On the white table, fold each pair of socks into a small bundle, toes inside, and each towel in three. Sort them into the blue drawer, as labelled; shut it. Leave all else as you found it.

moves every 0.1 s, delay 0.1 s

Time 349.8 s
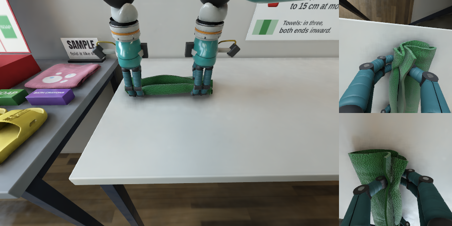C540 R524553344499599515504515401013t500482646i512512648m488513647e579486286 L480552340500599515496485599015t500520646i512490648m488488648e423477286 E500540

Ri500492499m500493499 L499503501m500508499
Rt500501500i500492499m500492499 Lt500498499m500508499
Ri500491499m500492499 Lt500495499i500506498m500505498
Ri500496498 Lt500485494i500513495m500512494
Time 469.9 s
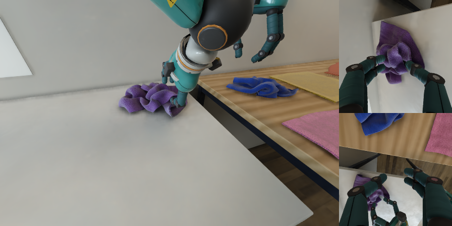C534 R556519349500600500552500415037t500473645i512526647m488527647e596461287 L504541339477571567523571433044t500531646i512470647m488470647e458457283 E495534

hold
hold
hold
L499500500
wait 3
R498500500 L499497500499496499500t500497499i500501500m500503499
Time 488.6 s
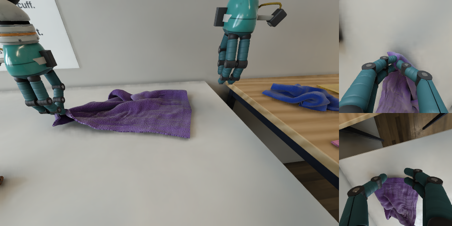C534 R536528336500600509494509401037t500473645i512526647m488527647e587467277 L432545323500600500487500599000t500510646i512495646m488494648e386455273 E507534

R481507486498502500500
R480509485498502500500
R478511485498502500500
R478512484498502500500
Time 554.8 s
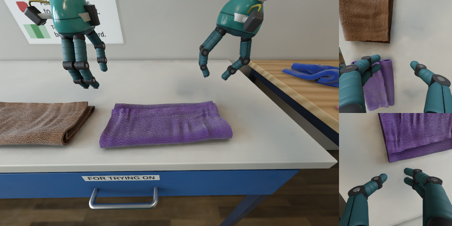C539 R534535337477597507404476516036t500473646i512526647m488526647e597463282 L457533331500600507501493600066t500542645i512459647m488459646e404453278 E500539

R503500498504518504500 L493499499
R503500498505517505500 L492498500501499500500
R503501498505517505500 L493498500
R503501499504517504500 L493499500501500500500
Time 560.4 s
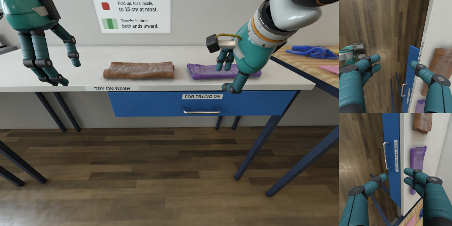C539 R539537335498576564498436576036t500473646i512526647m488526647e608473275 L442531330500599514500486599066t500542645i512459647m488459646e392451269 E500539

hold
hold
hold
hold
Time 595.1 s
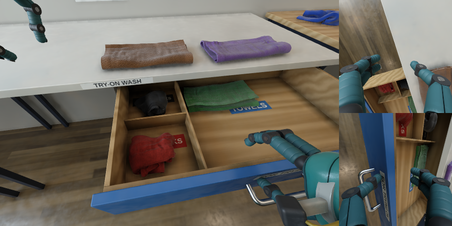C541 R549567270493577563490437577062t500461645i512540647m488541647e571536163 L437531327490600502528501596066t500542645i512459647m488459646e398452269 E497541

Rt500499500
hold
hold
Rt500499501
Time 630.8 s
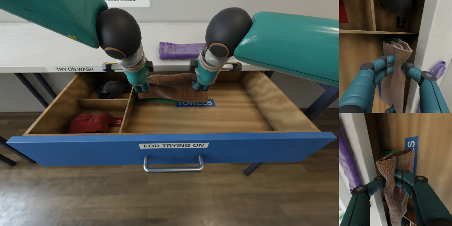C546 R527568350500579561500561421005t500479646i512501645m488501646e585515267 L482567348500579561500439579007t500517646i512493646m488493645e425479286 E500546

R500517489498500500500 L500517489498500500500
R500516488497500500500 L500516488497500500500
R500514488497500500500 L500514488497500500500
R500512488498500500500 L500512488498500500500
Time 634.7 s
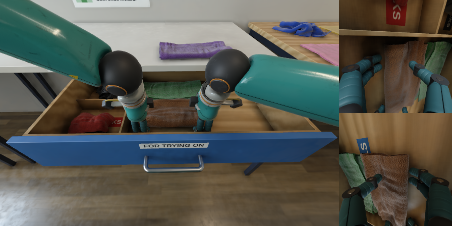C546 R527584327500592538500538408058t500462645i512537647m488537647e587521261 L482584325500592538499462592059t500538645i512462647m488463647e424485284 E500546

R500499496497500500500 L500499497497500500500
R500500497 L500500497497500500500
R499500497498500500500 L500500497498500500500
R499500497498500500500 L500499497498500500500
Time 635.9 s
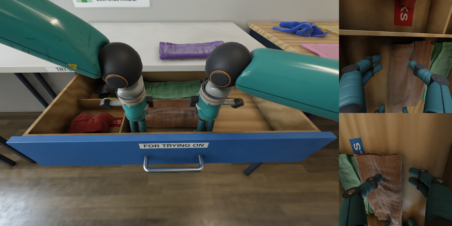C546 R527584324500595531500531405058t500462645i512537646m488537647e587521262 L482583322500595531499469595059t500538646i512462647m488463646e425483285 E500546

hold
hold
R500493500498500500500 L500494501499500500500
R500486501496500500500 L500489501498500500500
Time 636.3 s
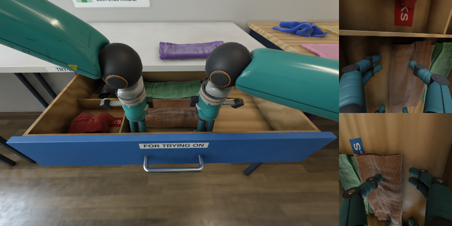C546 R527583324500595530500530405058t500462645i512537646m488537647e587521262 L482582322500595530499470595059t500538646i512462647m488463646e424483285 E500546

R500483503496500500500 L500485502497501500500
R501484502495500500500 L500485501497501500500
R502482502495500500500 L500483502497500500500
R503481501494500500500 L500482502496500500500
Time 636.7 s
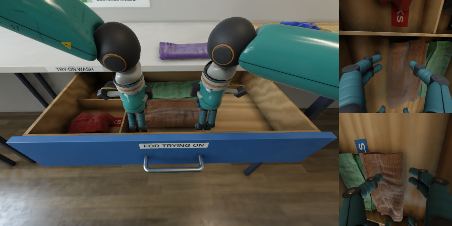C546 R528575325500597524500524403058t500462645i512537646m488537647e587517266 L482576323500597526500474597059t500538646i512462647m488463646e423478286 E500546

R503480501494500500500e498493507 L500480503496500500500
R503480500494500500500 L500478504496500500500
R505478497494500500500 L500476504496500500500
R509476495493500499500 L500474505497500500500
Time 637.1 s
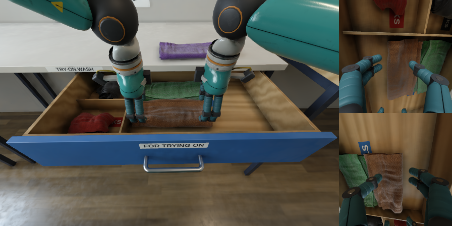C546 R529566324500599515500515401058t500462645i512537646m488537647e587513269 L482566324500598520500480598059t500538646i512462647m488463646e422472286 E500546

R513476492493500500500 L500473506497500500500
R515477489493500500500 L500472508497500500500e500481501
R517480486493500500500 L500472508497500500500
R516486485493500500500e516490499 L500473508497500500500
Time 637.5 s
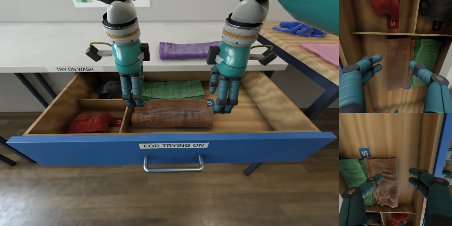C546 R535556320500600505500505400058t500462645i512537646m488537647e592509269 L482554327500599516500484599059t500538646i512462647m488463646e421464287 E500546

R515493484493500500500e518488500 L500476509
R513497484494500500500e518487499 L500478510
R512500483495500500500e517489497 L499481510
R511500482495500500500e515493495 L499482511
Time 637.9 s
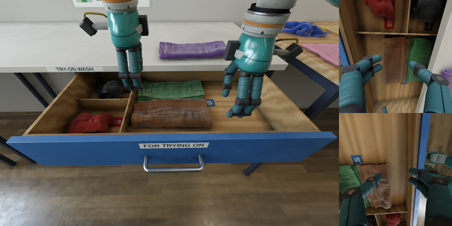C546 R541554312500600496500496400058t500462645i512537646m488537647e600504269 L482544331500599515500485599059t500538646i512462647m488463646e421459287 E500546

R511501481495500500500e512498494 L499485510
R510501482495500500500e513495494 L499486510
R509501483496500500500e513491496 L498487510
R508500484497500500500e512493495 L498489510
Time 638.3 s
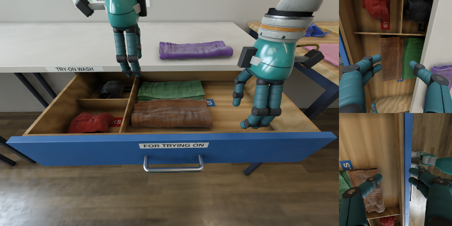C546 R546555304500599490500490401058t500462645i512537646m488537647e605502266 L482538335500599514500486599059t500538646i512462647m488463646e422457287 E500546

R508501484497500500500 L499491509
R507501486497500500500 L500492507
R504500492 L499495505
hold
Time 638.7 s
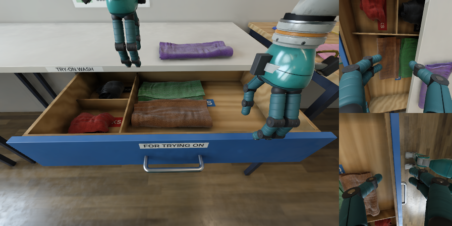C546 R548555298500599486500486401058t500462645i512537646m488537647e609501264 L481534339500599515500485599059t500538646i512462647m488463646e423456287 E500546

hold
L500500500
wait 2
R500501500
R500503499
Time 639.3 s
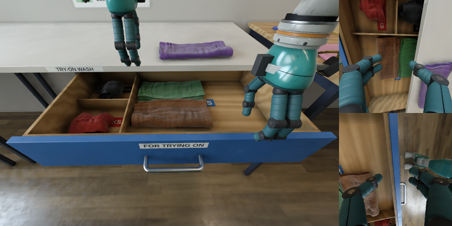C546 R548555298500599486500486401058t500462645i512537646m488537647e609501264 L481534339500599515500485599059t500538646i512462647m488463646e423456287 E500546

R500504499
R500504499
R500503499
hold
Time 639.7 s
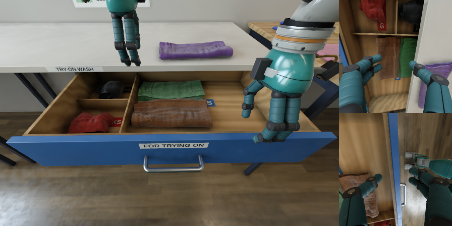C546 R549557298500599486500486401058t500462645i512537646m488537647e609502263 L481534339500599515500485599059t500538646i512462647m488463646e423456287 E500546

hold
R500503500
R500507500
R500510499
R500511499
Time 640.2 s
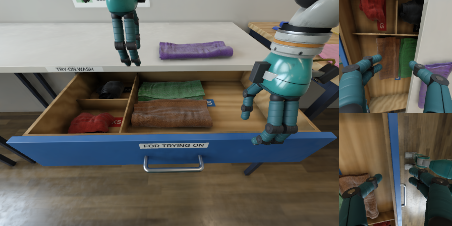C546 R548559298500599486500486401058t500462645i512537646m488537647e609503263 L481535339500599515500485599059t500538646i512462647m488463646e423456287 E500546

R500513499
R500514499
R500514498
R500512499
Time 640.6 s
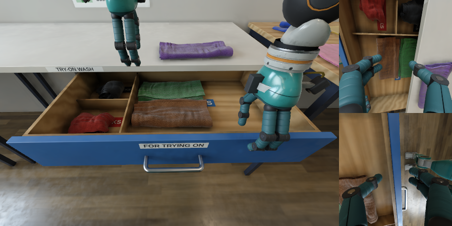C546 R548564297500599486500486401058t500462645i512537646m488537647e608505261 L481535339500599515500485599059t500538646i512462647m488463646e423456287 E500546

R500510499
R500508499
R500505499
hold
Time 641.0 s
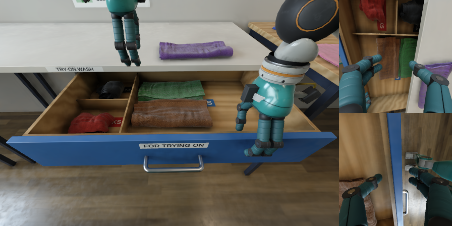C546 R549568297500599486500486401058t500462645i512537646m488537647e608507261 L481534339500599515500485599059t500538646i512462647m488463646e423456287 E500546

hold
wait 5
R500500497
R500500495
R500500494
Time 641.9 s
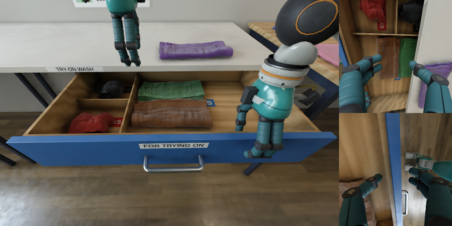C546 R548569296500599486500486401058t500462645i512537646m488537647e608507260 L481535339500599515500485599059t500538646i512462647m488463646e423456287 E500546

R500500493
R501500492
R501500492
R500500491
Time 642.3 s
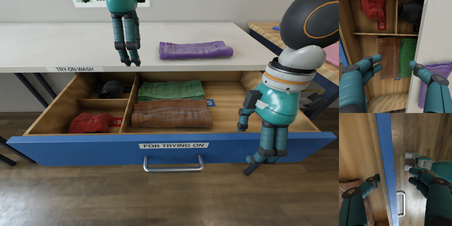C546 R549568293500599486500486401060t500460646i512537646m488537647e610507259 L481535339500599515500485599059t500538646i512462647m488463646e423456287 E500546

R500500489
R500501487t500506500
R500501485t500509500
R500501483t500514499
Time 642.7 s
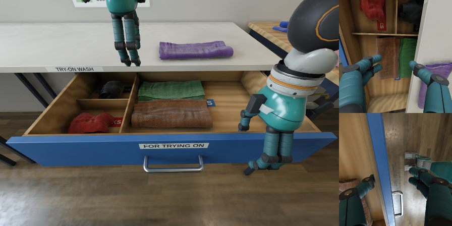C546 R549568289500599488500488401070t500450646i512537646m488537647e611507257 L481535339500599514500486599059t500538646i512462647m488463646e423456287 E500546

R500502481t500518499
R500502481t500521499
R500502482t500523498
R500501483t500525498
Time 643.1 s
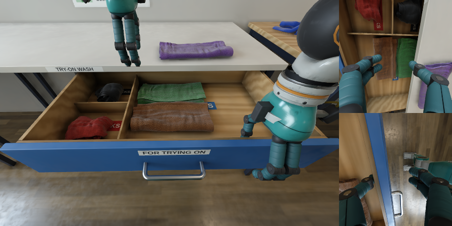C546 R549568285500599488500488401068t500452646i512537646m488537647e613508255 L481535339500599514500486599059t500538646i512462647m488463646e423456287 E500546

R500501483t500525497
R500501484t500525497
R500501484t500524496
R500501485t500523496
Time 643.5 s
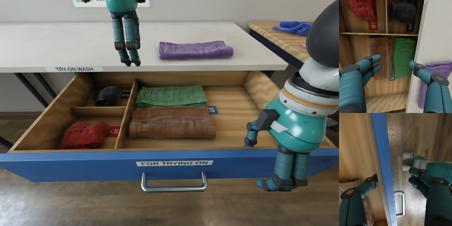C546 R549568280500599487500487401060t500460646i512537646m488537647e614508253 L481535339500599514500486599059t500538646i512462647m488463646e423456287 E500546

R500500486t500522496
R500500487
R500500488
R499500490
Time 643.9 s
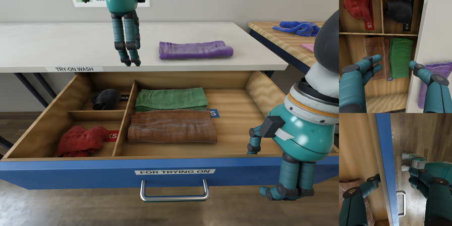C546 R549569278500599487500487401056t500464646i512537646m488537647e615509252 L481535339500599514500486599059t500538646i512462647m488463646e423456287 E500546

hold
R500500493499499500500t500517496
hold
R499499494t500513497i500503500m500503500 Lt500504500i500497500m500496500
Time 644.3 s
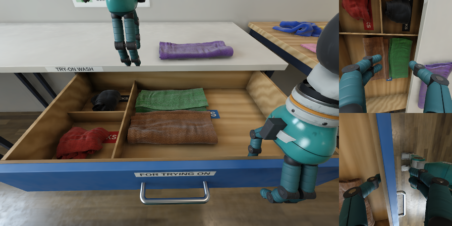C546 R549569277500599487500487401056t500464646i512537646m488537647e615509251 L481535339500599514500486599059t500538646i512462647m488463646e423456287 E500546

R499494499t500511497i500504500m500504500
R499489503t500510497 L501500500i500497500
R499485505t500508498 L501500501500501500500
R499483506t500505499 L501500501
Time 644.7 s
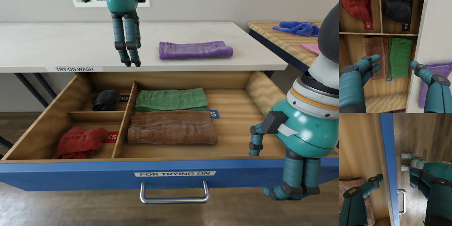C546 R549565279500599486500486401055t500468644i512540646m488540647e615507254 L481535339500599515501485599066t500542645i512460647m488459646e423456287 E500546

R500481506t500501500 L501500501
R500479505501500500500t500493501 L501500502
R500479505502500500500t500488502 L501500502500501500500
R500480507503500500500 L501500502
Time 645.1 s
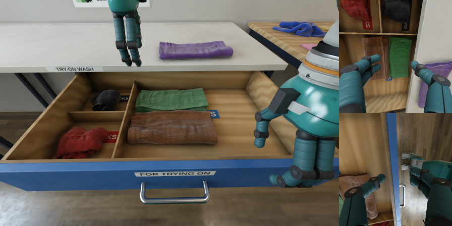C546 R548555282500599488500488401060t500463645i512541646m488541646e615503257 L482534340500599514502486599066t500542645i512460647m488459646e424456287 E500546

R499482511503500500500t500493501 L501500502499501500500
R497483515503501500500e498483513 L502501503
R494484520503502500500t500498500e495483517 L502501503500502500500
R493485526503502499500e490488517 L502500504
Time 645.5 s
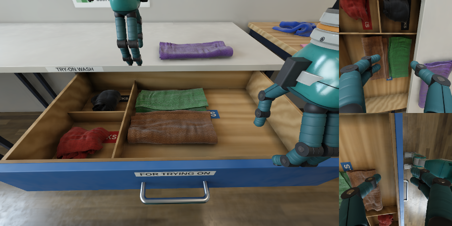C546 R547548288500600493499493400065t500459646i512541646m488541646e614497262 L482535341501599514503486599066t500542645i512460647m488459646e425457288 E500546

R491486529503502500500 L502500504500502500500
R490486532504502500500 L502499504
R490490533504502500500 L502501504500501500500
R490491533504501500500 L502501504500502500500
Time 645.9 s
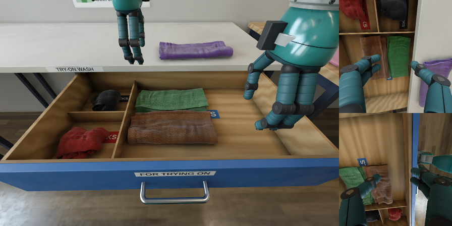C546 R543543302500600498496498400065t500458646i512541646m488541646e608494269 L483535343501599514505486599066t500542645i512460647m488459646e427458288 E500546

R491492532503501500500 L503501504
R492493531503502500500 L502500504500501500500
R492494531504502500500 L502500503500501500500
R492494531504502499500 L502500503500501500500
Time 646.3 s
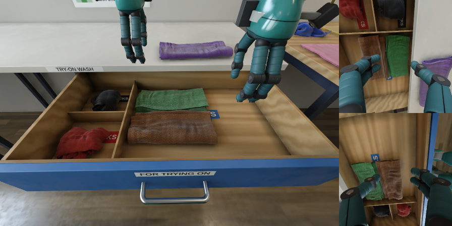C546 R539540316500600502493502400065t500458646i512541646m488541646e601491275 L484535344501599514508486599066t500542645i512460647m488459646e429458288 E500546

R491495529503501499500 L502500503500502500500
R492495528503501500500 L502500503
R493496528503502500500 L502500503500501500500
R493496527503502500500 L501500503
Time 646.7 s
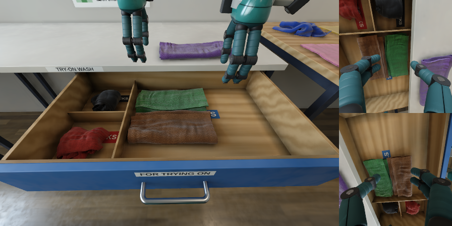C546 R536537328501600506491506401066t500458646i512541646m488541646e594488280 L485535346502599513510486599066t500542645i512460647m488459646e430459289 E500546

R493497525 L501500502500501500500
R494498523502501500500 L501500502
R494499522503501500500 L501500502500501500500
R495499520503501500500 L501500502
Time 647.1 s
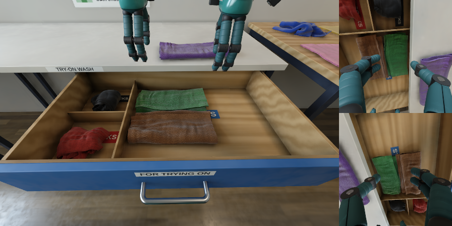C546 R533536339501600509489509401066t500458646i512541646m488541646e587486283 L486535347502599513511487598066t500542645i512460647m488459646e431459289 E500546

R495499519 L501500502500501500500
R495499518502501500500 L501500502
R495499518 L501500501500501500500
R496500516502501499500 L501500501
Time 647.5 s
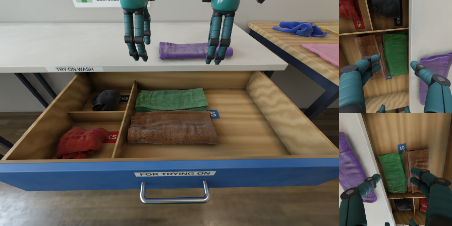C546 R531536347501599512488512401066t500458646i512541646m488541646e580484285 L486535347502599513512487598066t500542645i512460647m488459646e432460289 E500546

R498500510
R499500503
hold
hold
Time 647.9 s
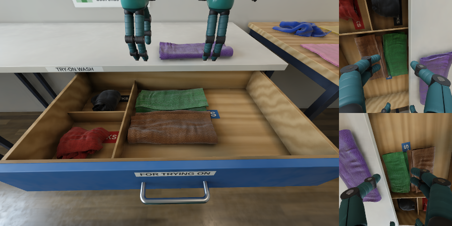C546 R531536350502599513488513402066t500458646i512541646m488541646e578483286 L486535348502599513513487598066t500542645i512460647m488459646e432460289 E500546

hold
B504496501
B510489503
B518481505
B524474506
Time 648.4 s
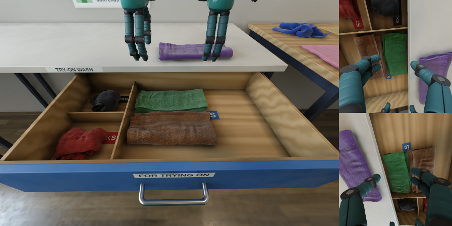C546 R531536350502599513488514402066t500458646i512541646m488541646e580483288 L486534348502599514513486598066t500542645i512460647m488459646e434460291 E500546

B527470507
B529469508
B529469509
B527472508
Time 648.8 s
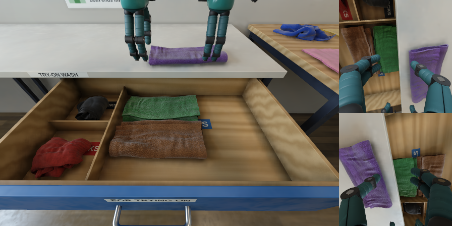C546 R531536350502599513488513402066t500458646i512541646m488541646e579483288 L486535348502599513513486598066t500542645i512460647m488459646e433460290 E500546

B522476506
B516483504
B509490503
hold
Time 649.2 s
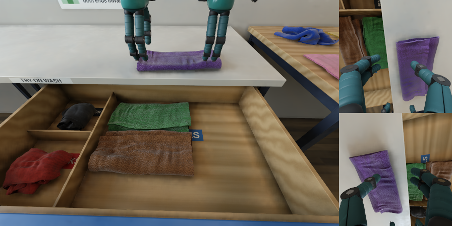C546 R531536349502599513488513402066t500458646i512541646m488541646e578483286 L486535348502599513513487598066t500542645i512460647m488459646e432459289 E500546

hold
hold
hold
hold
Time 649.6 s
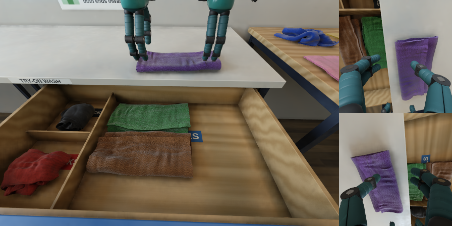C546 R531536350502599513488513402066t500458646i512541646m488541646e578483286 L486535348502599513513486598066t500542645i512460647m488459646e432460289 E500546

hold
hold
E500498
E500488
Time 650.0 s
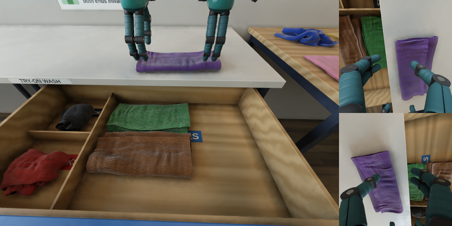C546 R531536349502599513488513402066t500458646i512541646m488541646e578483286 L486535348502599513513487598066t500542645i512460647m488459646e432460289 E500546

E500472
E500463
E500469
hold
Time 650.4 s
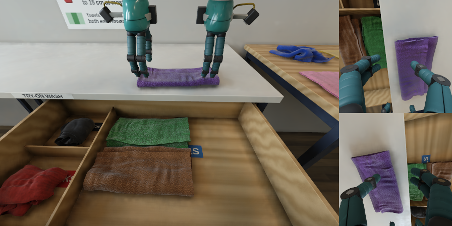C539 R531538348502599513488513402066t500458646i512541646m488541646e578486285 L486537346502599513513487598066t500542645i512460647m488459646e432462288 E500539

hold
hold
hold
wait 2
R500497505501500500500 L501498504501500500500
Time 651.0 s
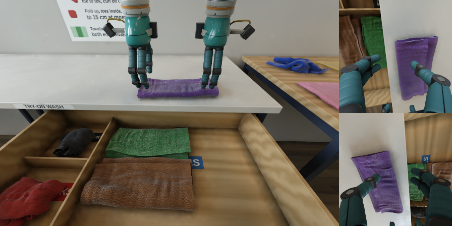C537 R531539348502599513488513402066t500458646i512541646m488541646e578486285 L486538346502599513513487598066t500542645i512460647m488459646e432463287 E500537

R501495511 L502496509
R501499514501501500500 L502499511501501500500
R501505515 L502506511
R501510514501501500500 L502511511500501500500
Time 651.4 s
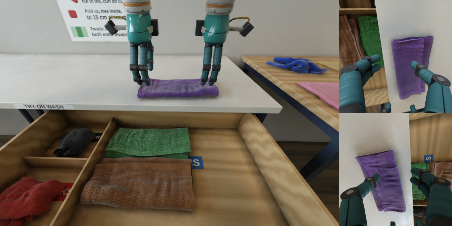C537 R531538353502599514487514402066t500458646i512541646m488541646e574485286 L487537350502599515513485598066t500542645i512460647m488459646e436464288 E500537

R502512513501502500500 L502513511
R502514510 L502515508501501500500
R501514508 L502515506
R501514505 L501515505
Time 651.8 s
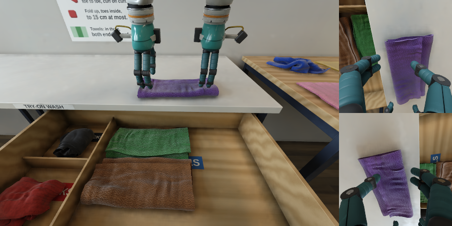C537 R532544358503599515485515402066t500458646i512541646m488541646e569486286 L488543354502599515515485598066t500542645i512460647m488459646e441469288 E500537

R501514503 L501515503
R502514502 L500514502
R501512501 L501511501
R501507501 L500506501
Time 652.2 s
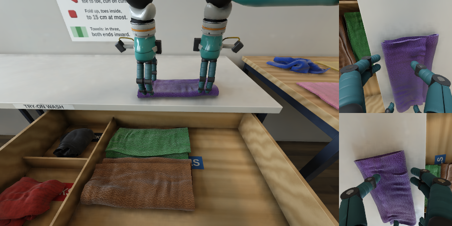C537 R532550359503599515485515402066t500458646i512541646m488541646e567488286 L488549355502599515515485598066t500542645i512460647m488459646e444473288 E500537

hold
R500500500
hold
L500501500
R500502500500500501500 L500502499
